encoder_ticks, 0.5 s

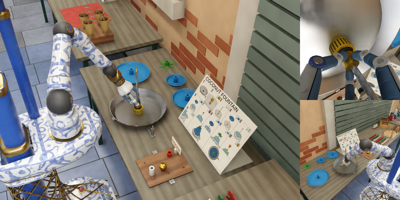R joints -73 54 -39 118 -13 9 94, 478 177 805, 46 -29 -84, 70 -46 55, 24, tips 0 -13 147, 12 7 147, -28 16 147. Torso joints 541. Base. Camera -18 -1133 2046, 30 69 -66, 91 -41 0
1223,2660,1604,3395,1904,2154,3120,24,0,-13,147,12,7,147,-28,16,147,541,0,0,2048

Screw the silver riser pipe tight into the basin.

1233,2669,1611,3349,1945,2234,3154,6,0,-3,140,-3,0,138,-9,5,139,541,0,0,2048
